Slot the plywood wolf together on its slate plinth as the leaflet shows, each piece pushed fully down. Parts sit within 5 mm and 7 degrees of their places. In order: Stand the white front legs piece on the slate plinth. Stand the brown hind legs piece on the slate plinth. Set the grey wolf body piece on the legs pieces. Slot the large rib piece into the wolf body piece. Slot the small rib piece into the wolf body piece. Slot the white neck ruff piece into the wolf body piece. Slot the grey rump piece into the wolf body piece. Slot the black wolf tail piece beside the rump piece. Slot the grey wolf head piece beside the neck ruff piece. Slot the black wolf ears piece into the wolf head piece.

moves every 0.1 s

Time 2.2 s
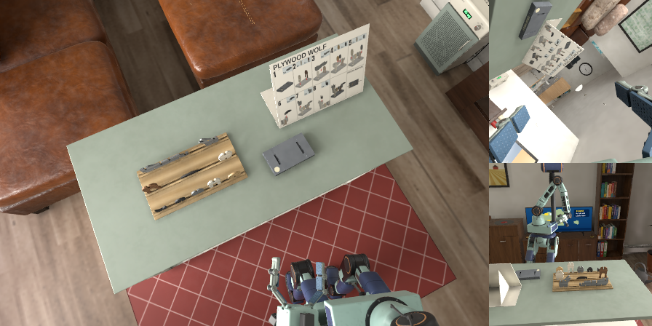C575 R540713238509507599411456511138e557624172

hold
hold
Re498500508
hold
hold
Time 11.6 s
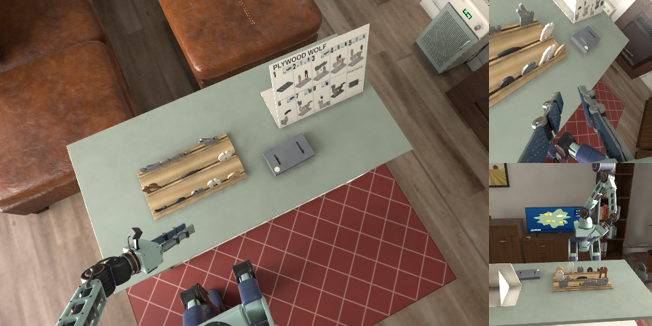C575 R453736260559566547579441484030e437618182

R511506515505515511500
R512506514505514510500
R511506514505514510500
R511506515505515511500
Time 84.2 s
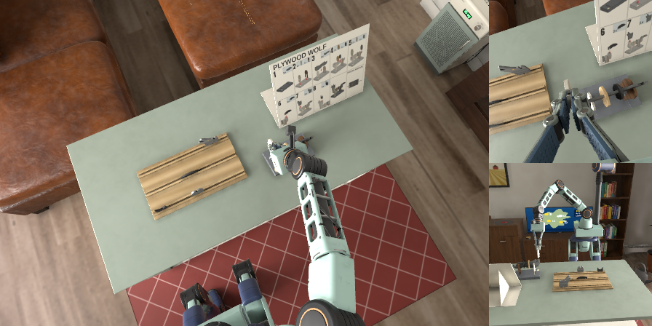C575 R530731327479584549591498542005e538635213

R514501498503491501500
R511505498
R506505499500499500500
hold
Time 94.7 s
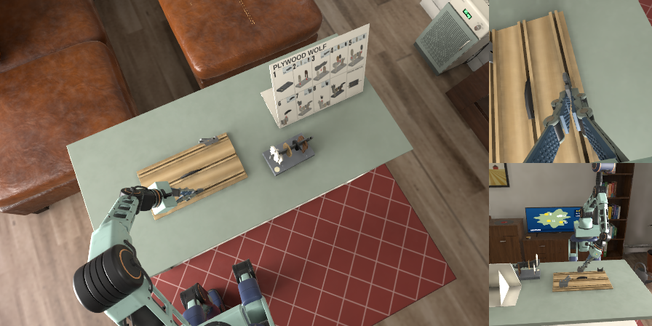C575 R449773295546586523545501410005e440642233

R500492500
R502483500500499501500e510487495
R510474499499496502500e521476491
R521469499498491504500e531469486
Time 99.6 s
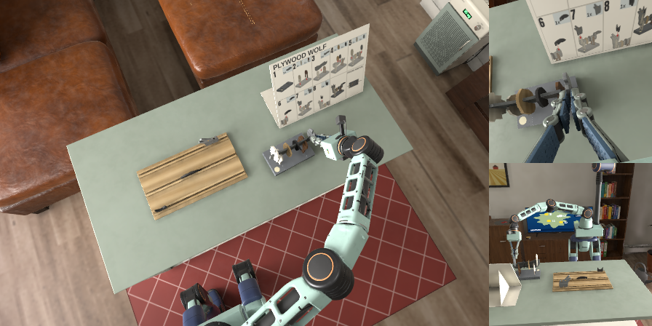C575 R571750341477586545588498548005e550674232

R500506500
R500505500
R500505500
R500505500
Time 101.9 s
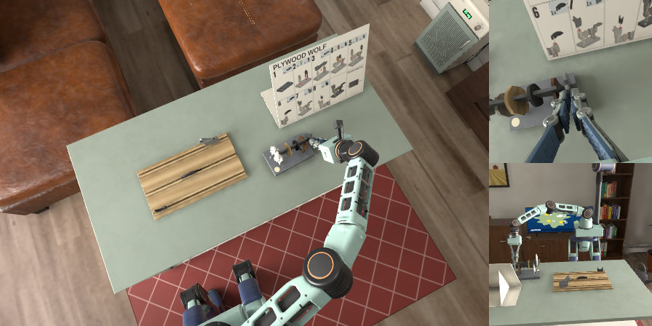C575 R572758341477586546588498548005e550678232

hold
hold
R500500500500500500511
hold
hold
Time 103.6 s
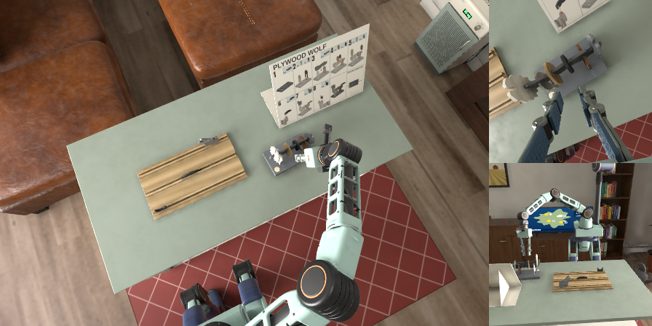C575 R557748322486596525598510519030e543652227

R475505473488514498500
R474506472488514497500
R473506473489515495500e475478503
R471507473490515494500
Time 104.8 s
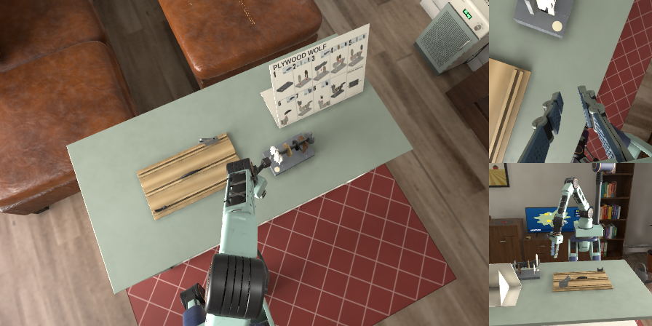C575 R512758294522598499585480450030e498628232

R453508494504515490500
R450508497506515490500
R449508500508515491500
R448508502510514492500
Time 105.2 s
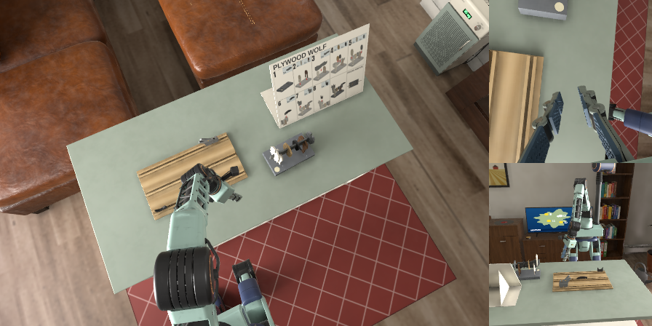C575 R493761293533594502570476433030e478628235

R448509503512514494500
R448509505513513496500
R447509506514512497500e458511497
R449510508514511499500
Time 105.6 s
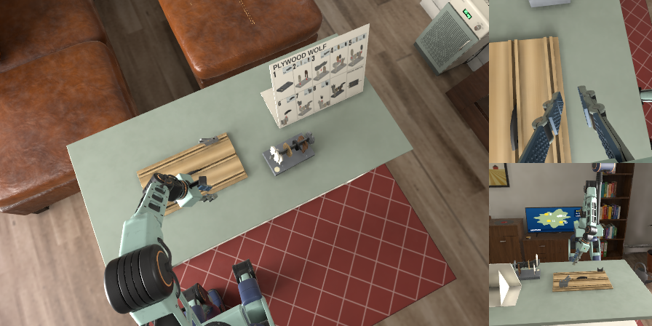C575 R467765295541590514553489416030e458633234

R454510509514510501500
R463509509511508502500
R474508508507504501500
R486506507
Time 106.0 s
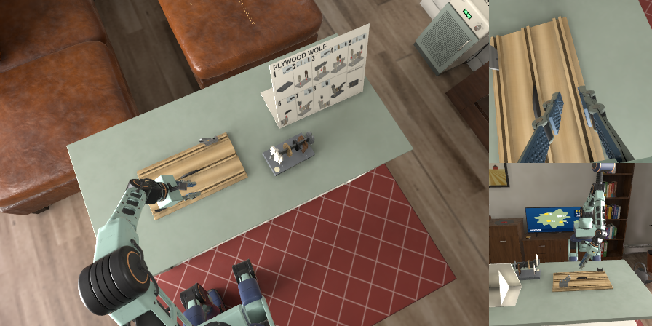C575 R453769298542588521544501410030e445638233

R494503505501500501500
R498501502500500501500
hold
hold
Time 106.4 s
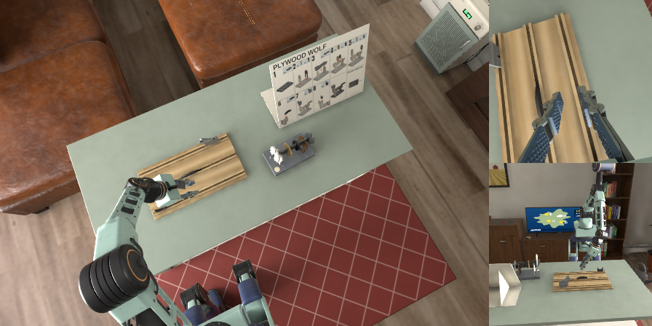C575 R451769300541589522544501410030e444639234

R498500504
R495500510
R491501517
R489502523
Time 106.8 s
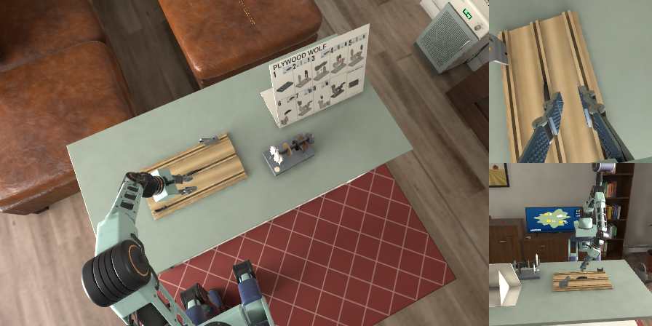C575 R448769305541589522544501410030e444642236

R488504527
R488506528
R492512521
R497518513500499500486
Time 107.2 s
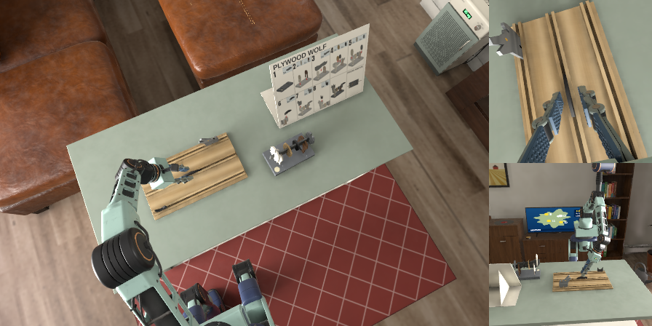C575 R444773315542589521544501410030e443651242

R501517506
R502513503
hold
R500502500501500500500
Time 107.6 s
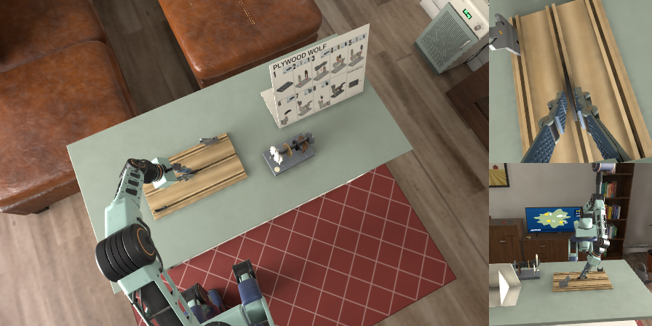C575 R445778316541588521545501411016e442655244

hold
R500500499500500500484
hold
hold
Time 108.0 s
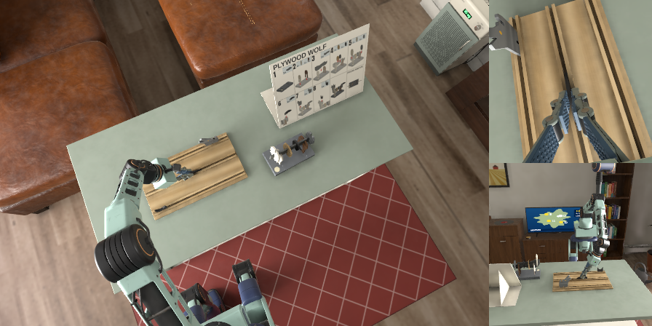C575 R445778316541588522545501411005e441655244

hold
hold
hold
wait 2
R500493500e505495500
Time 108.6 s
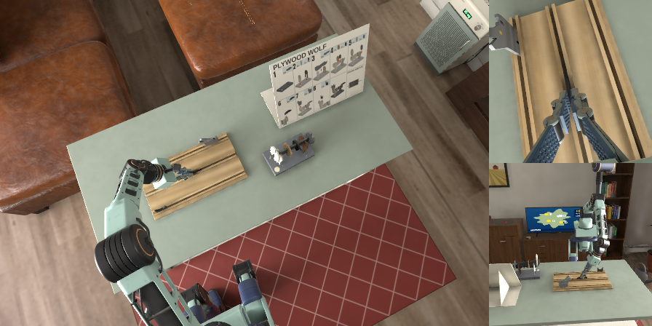C575 R445778316541588522545501410005e441655244

R501484501
R506472502
R512464503
R522461506
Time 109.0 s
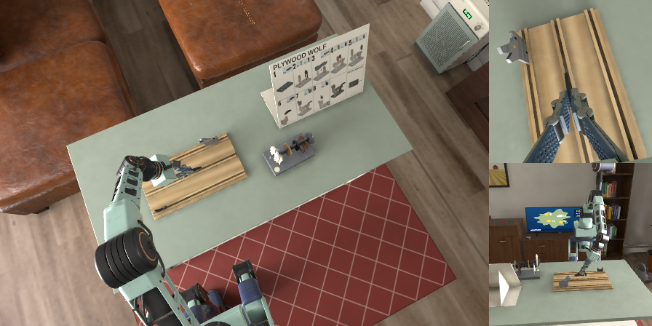C575 R447767317541588522545501411005e446647241

R533462508
R540467511
R544471512500499500500
R546474513
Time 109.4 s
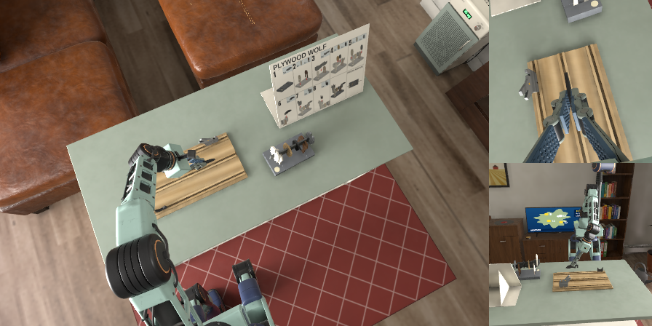C575 R464752321541588522545501411005e456638239

R547476513e528488499
R549478513e529491500
R549480513500500499500
R548482513500499499500
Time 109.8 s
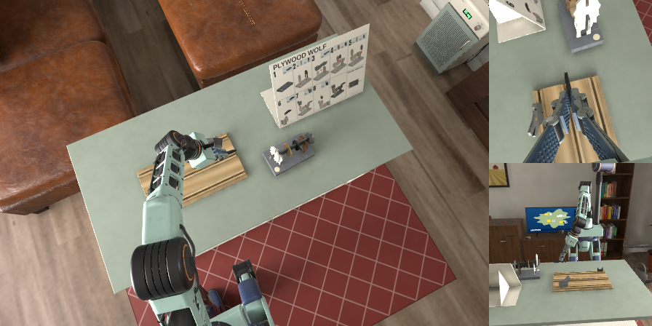C575 R485743327541588522545501411005e468633238

R549482514
R551484514
R551486514
R550488514500499500500
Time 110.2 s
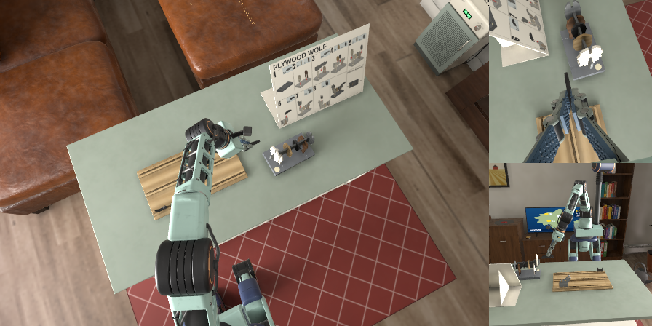C575 R507735333542588522546500411005e478633240

R551488514
R552489514
R552490514e529509507
R551493514501499499500
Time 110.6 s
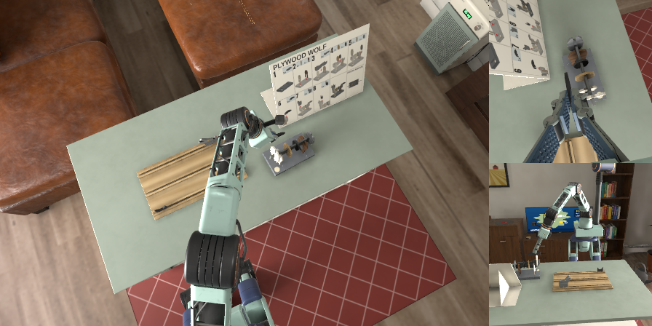C575 R527731338541588522547500412005e490636243

R551494514
R551496514
R553499515
R553505515500499500500
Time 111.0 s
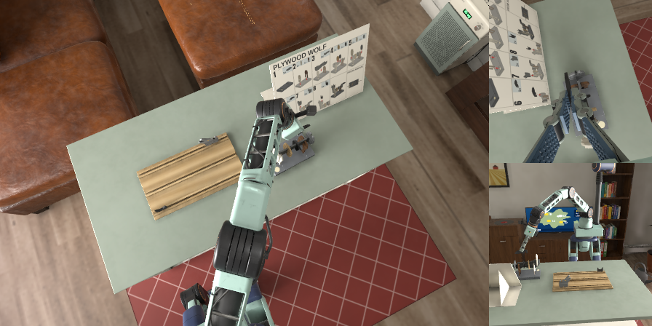C575 R549728344542588522547500412005e502645247

R550511514
R540519511
R528524508
R515522505
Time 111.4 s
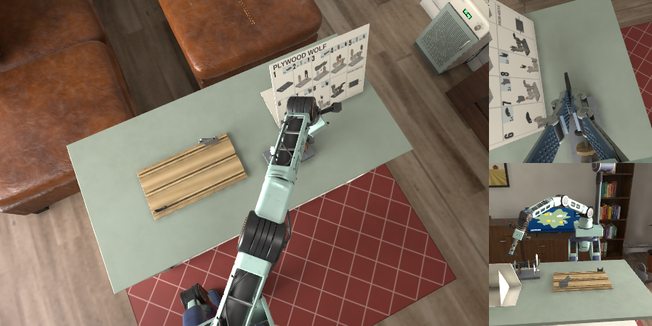C575 R570736349541588522548499412005e512660253

R506517502
R501508500
R500503500
R500500500
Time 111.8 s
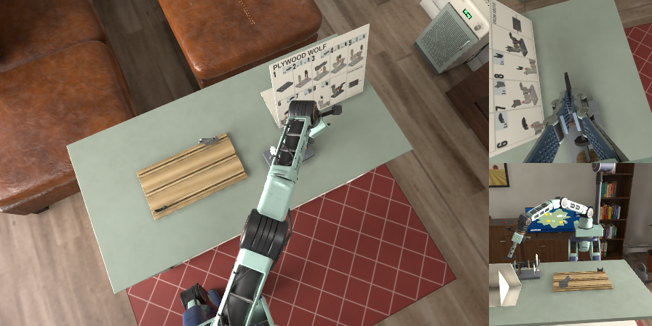C575 R572741350542588523548499412005e512662253

hold
hold
R500501500
R500503500
R500504500
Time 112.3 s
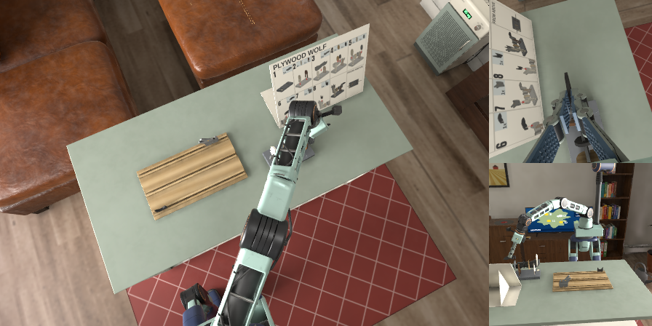C575 R572741350542588523548499412005e513663254

R500505500
R500506500
R500506500
R500506500
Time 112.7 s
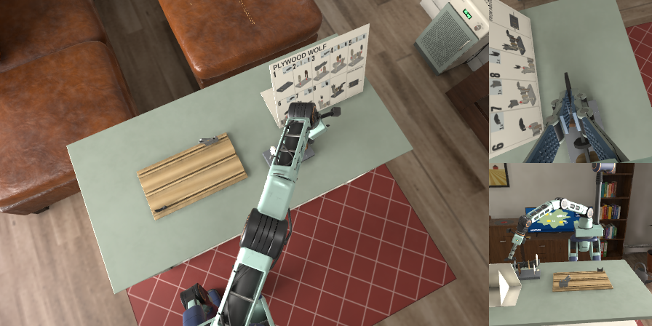C575 R572744350542588522548499412005e513664254

R500505500
R500505500
R500505500
R500505500
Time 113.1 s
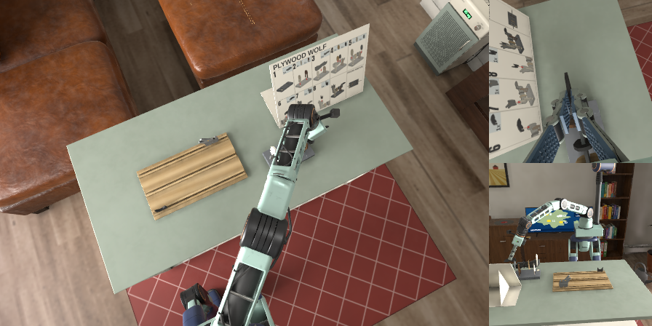C575 R572746350542588523548499412005e513665254

R500505500
R500505500
R500506500
R500506501
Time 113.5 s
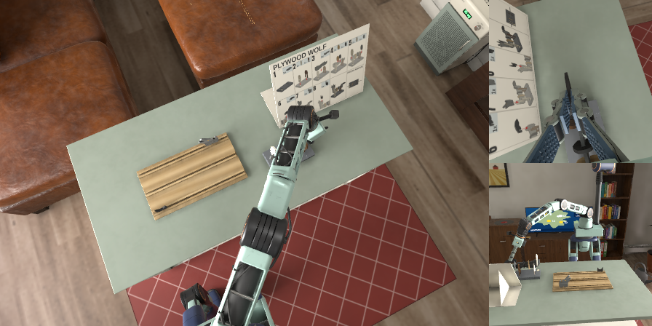C575 R572749350542588522548499412005e513666255

R500506501
R499505500
R500505500
R500505500
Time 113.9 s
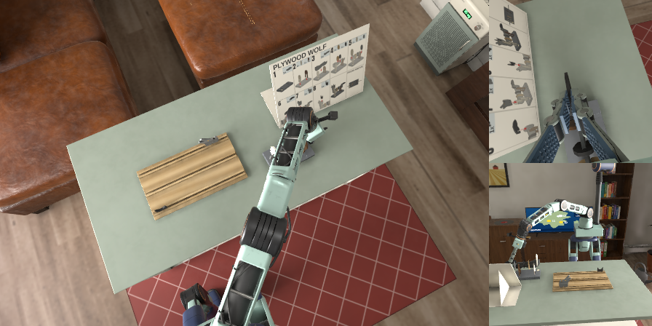C575 R572751350542588523548499412005e513667255

R500506500
R500505500
R500505500
hold
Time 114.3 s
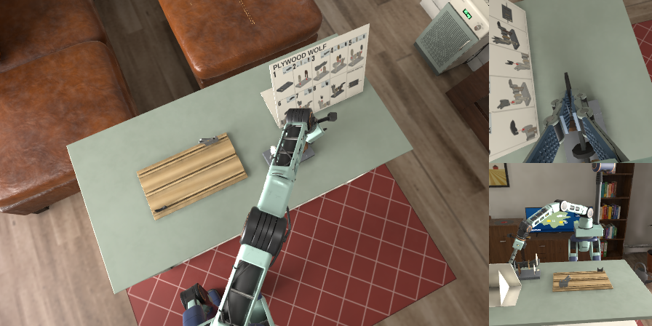C575 R572753350542588523548500412005e513668255

hold
R500500500
hold
hold
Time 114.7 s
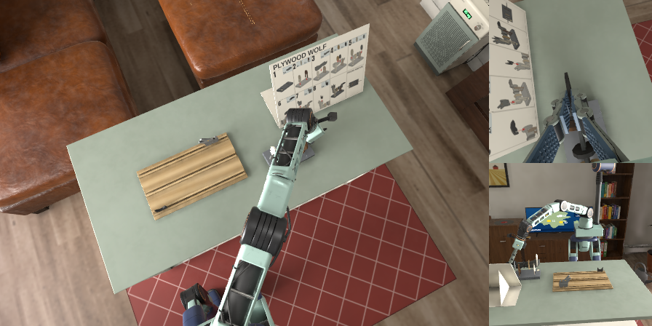C575 R572753350542588523548500412005e513668255

R500501500
hold
hold
R500501500500500500511
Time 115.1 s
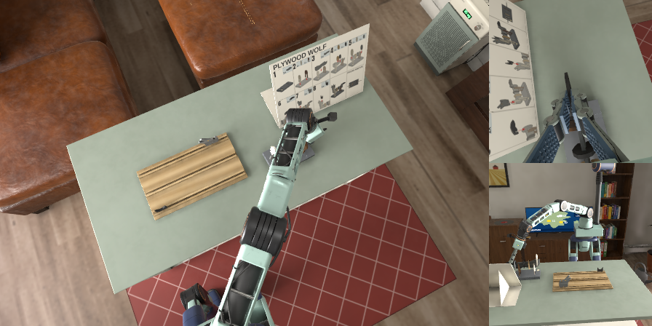C575 R572753350542588523548499412005e513668255

hold
hold
hold
R500499500
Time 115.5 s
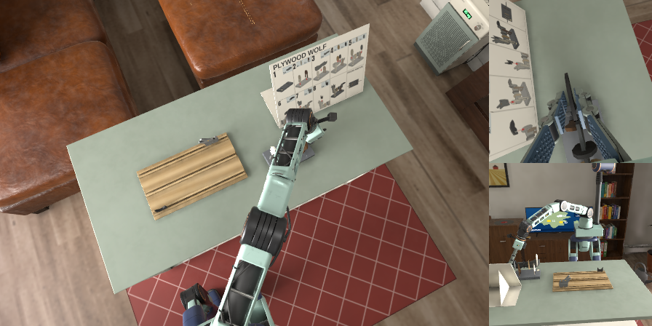C575 R572753350542588523548499412017e513668255

R499494500
R498487499
R494475498
R490465496500500499513
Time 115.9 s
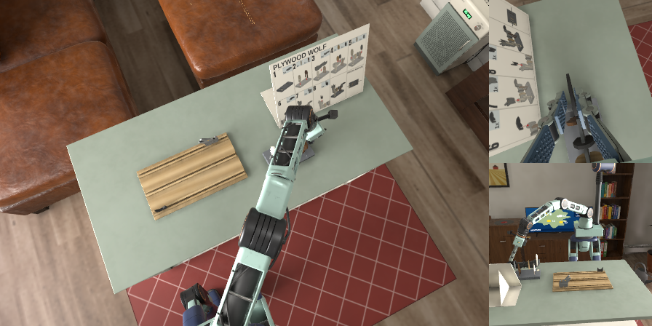C575 R570745350542588523548500412017e512664254

R479463494
R466467491501501498500
R456477488501501498500
R449487486500501498500
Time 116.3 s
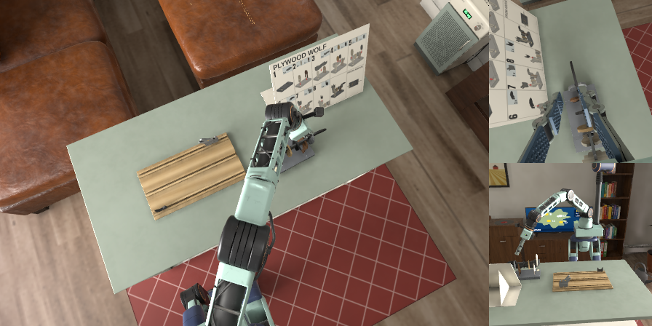C575 R554733345545586524548500412030e502647249

R446495485500501498500
R447499486501501498500
R448502486e470483490
R447505485500501499500e471487491
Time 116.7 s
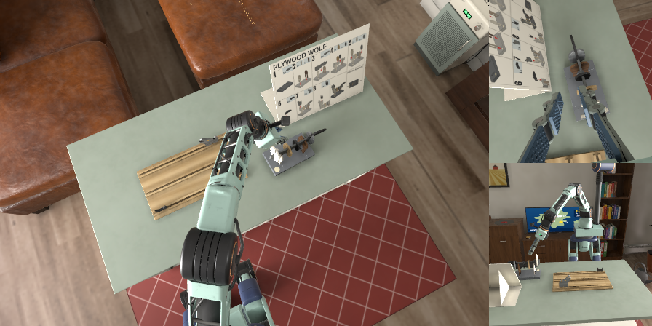C575 R531733339547585526547501412030e487637243

R447508485500501498500e469491492
R446511486500501498500e468495494
R447513486501501498500e468498495
R450515486501501498500
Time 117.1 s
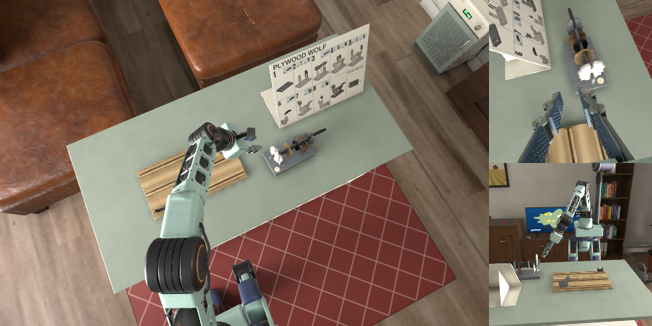C575 R508738333550583527546501411030e473634240

R449518487500501498500
R450519488500501498500
R450522490501501498500
R451522492
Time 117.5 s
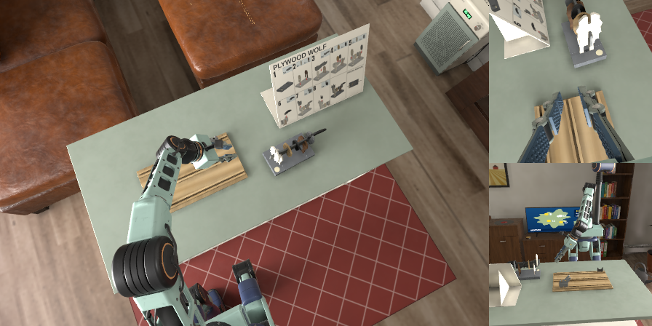C575 R486746328552581527545501411030e459637239

R456522498500500498500
R461522505
R473518509501501499500
R484512510
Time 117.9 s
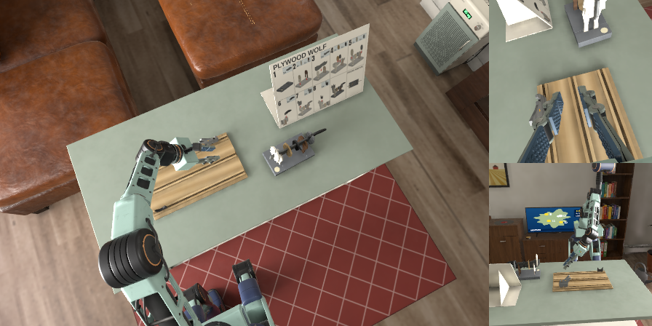C575 R471755330554579527544501410030e448646242

R493506507
R498502503500499501500
hold
hold
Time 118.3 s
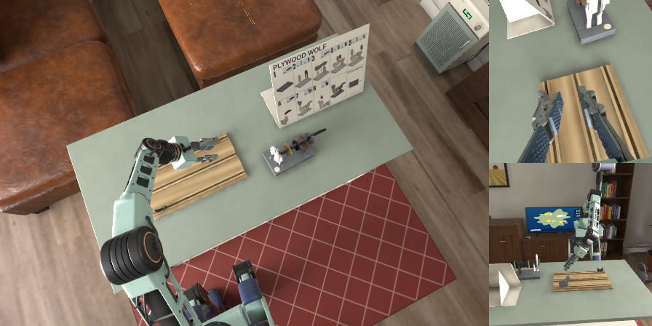C575 R470756331554580527545501410030e448648243

R499494501e505496500
R498488503
R493481509
R486478516
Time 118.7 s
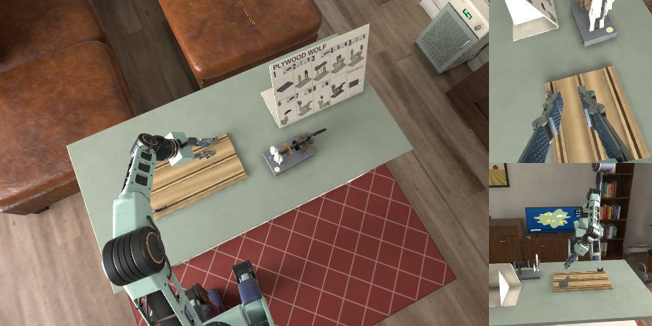C575 R468750334553580528545501411030e449647243

R479477523
R477482528
R484505526
R497529521
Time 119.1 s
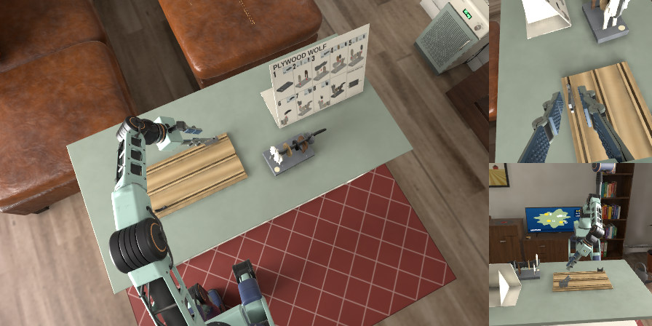C575 R460747344554580527544501410030e448656247

R506543514
R510545510
R510540506
R509532504501500500486
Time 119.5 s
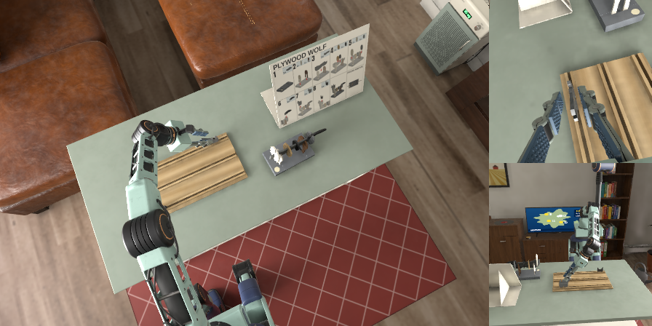C575 R464765349554580527544501410030e448669253

R506523503
R504515502
R502507501
hold
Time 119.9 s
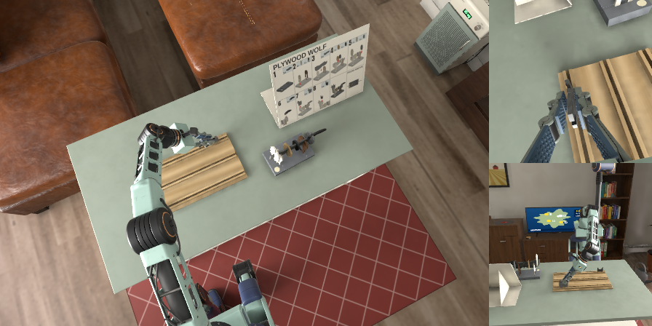C575 R465771349554580528544501410016e448674255

hold
R500499500500500500484
hold
R500500500
hold
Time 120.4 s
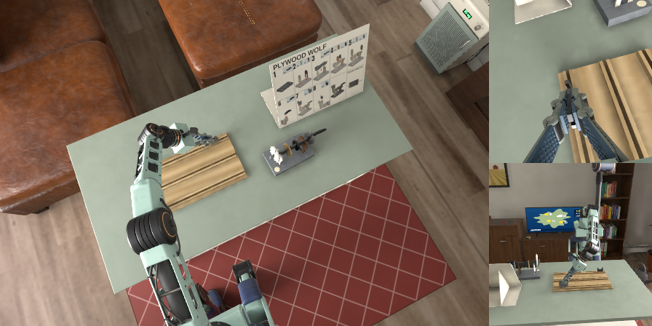C575 R465770349554580528544501410005e448674255

hold
hold
hold
hold
R500494500
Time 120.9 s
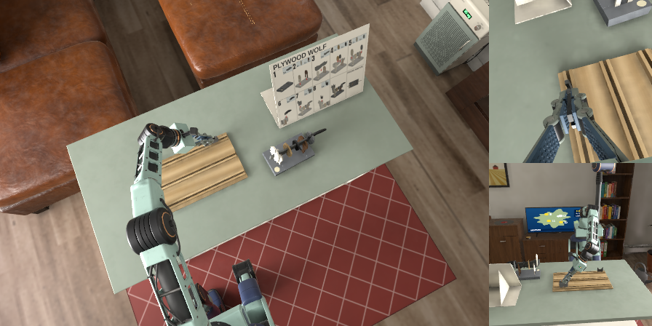C575 R465770349554580528544501410005e448674255

R501486500
R506476498
R513469495500499500500
R522464492e514461491
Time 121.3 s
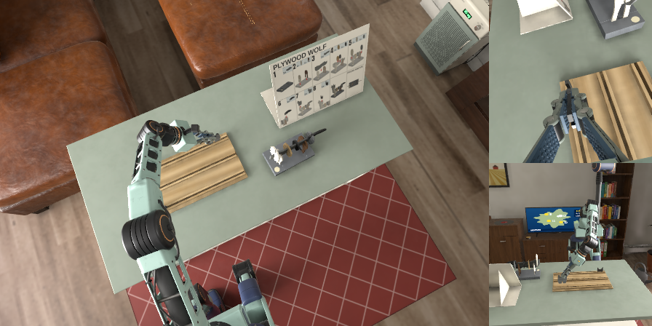C575 R469759348554579529545501411005e449665253

R529463490
R533463489499499500500
R534464488
R536465488
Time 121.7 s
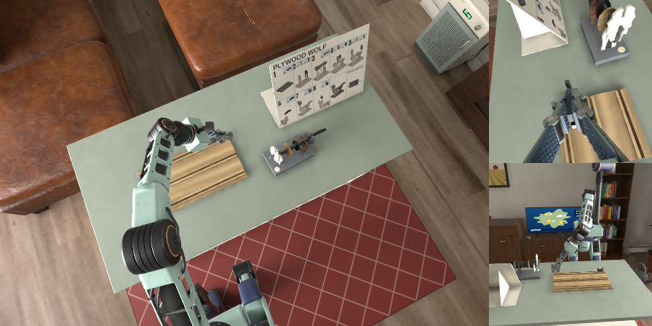C575 R484743343553580529547501412005e457648247

R537468488500500500500
R539469487500499500500
R540470485
R541474485
